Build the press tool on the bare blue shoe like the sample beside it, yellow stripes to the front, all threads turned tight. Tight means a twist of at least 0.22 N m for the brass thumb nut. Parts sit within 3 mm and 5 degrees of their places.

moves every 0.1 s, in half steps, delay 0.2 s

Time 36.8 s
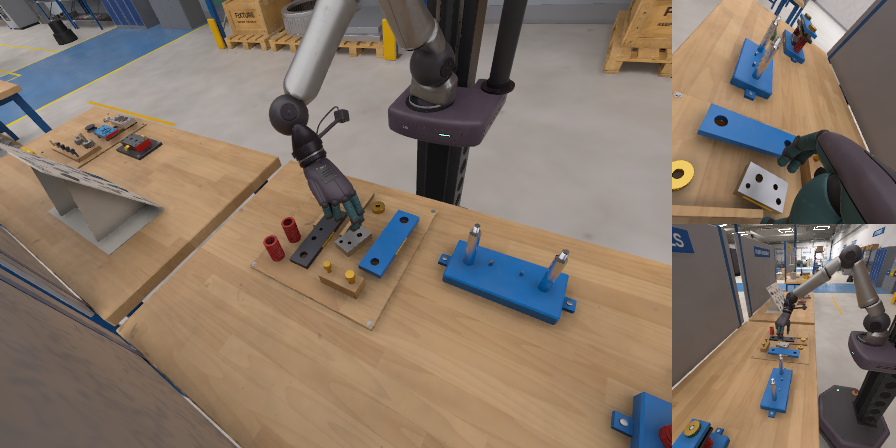C547 R485624367501600499559499419058t515510624i524583625m506584625r490540566l478539559e511520444

hold
hold
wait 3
R500498504
hold
hold
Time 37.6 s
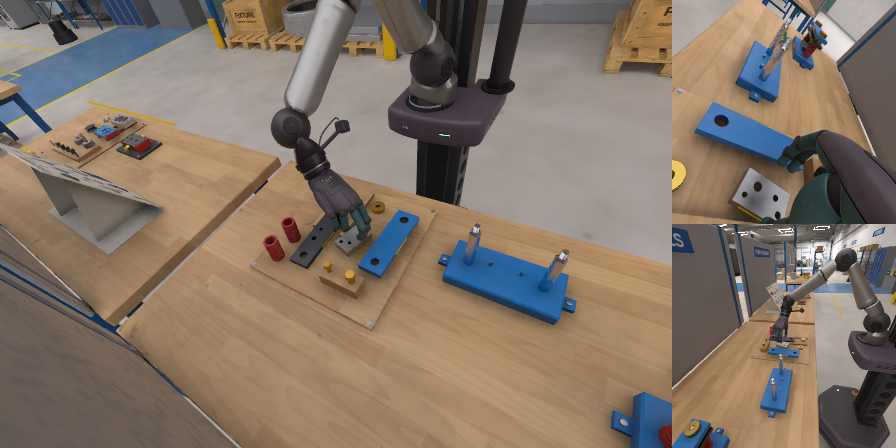C547 R487627364501600499564499423058t515510624i524583625m506584625r490540566l478539559e508524441

hold
R502514502
R502530500
R502542500
R500542500
R500534502
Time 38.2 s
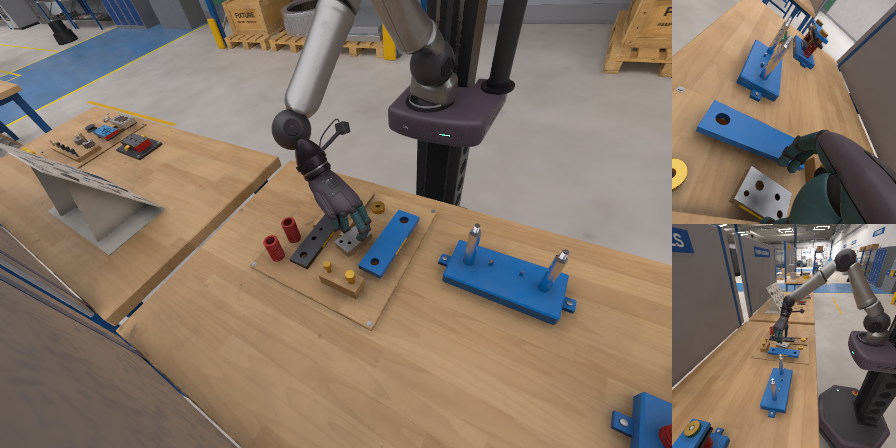C547 R487629365501600499564499423058t515510624i524583625m506584625r490540566l478539559e507524440

R502526502
R502514502
hold
R500500502500498500500
hold
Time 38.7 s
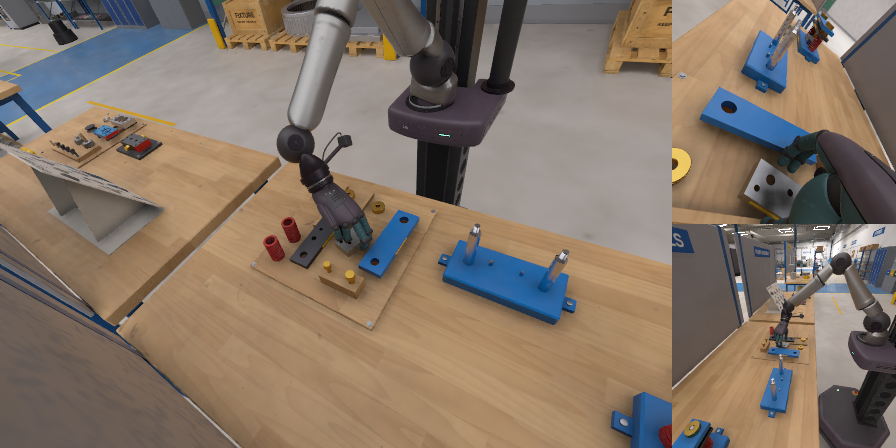C547 R487636364501600499564498423058t515510624i524583625m506584625r490540566l478539559e504527439

R500500502
Rt500505500i500495500m500495500
hold
Rt500505500i500495500m500495500
Rt500505500i500495500m500495500
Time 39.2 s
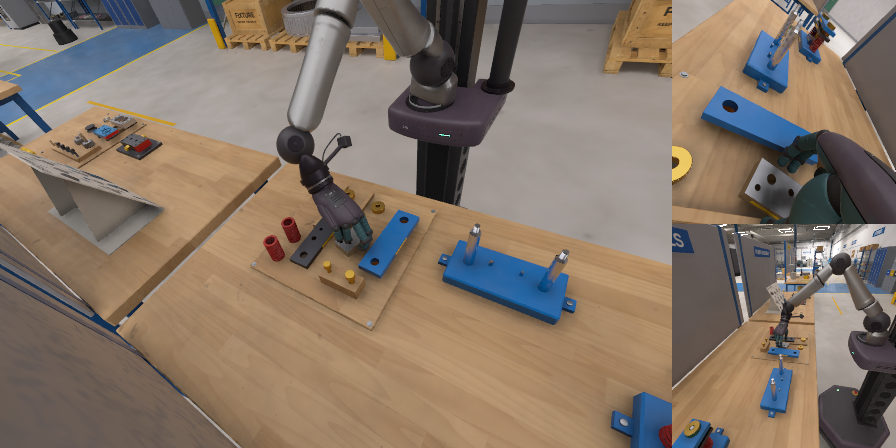C547 R487636364501600499564499424057t515511624i524582625m506583625r490540566l478539559e504528438

Ri500495500m500495500
Rt500504500i500501500m500498500
Rt500505500i500502500m500501500
Ri500502500
Rt500505500
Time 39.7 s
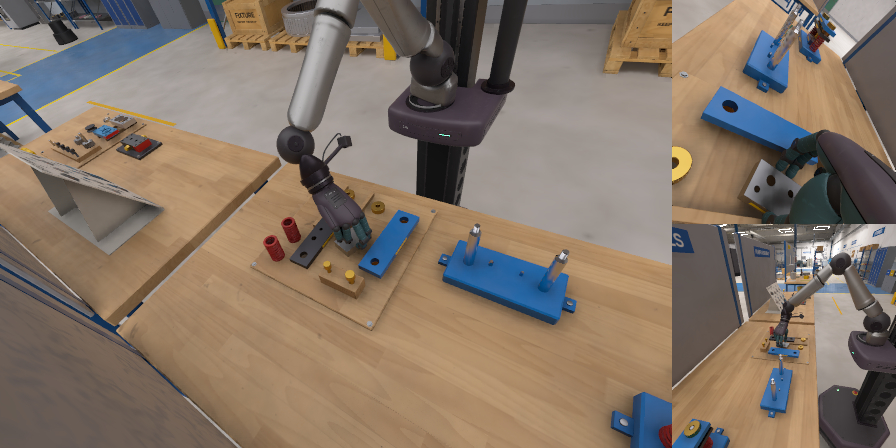C547 R487636364501600499564499424046t515516625i524577625m506576626r490540566l478539559e504527438

Rt500505500
Rt500506499i500497500m500497499
Rt501519496i499490499m500490498r500500497l501500498
Rt502532491i499484497m500484495
Rt503535488i498483496m500483494r500500497l501500497
Rt503536488i498482496m499482494r500500497
R494496497r500500497l500500498
R487494490r500500497l500500498
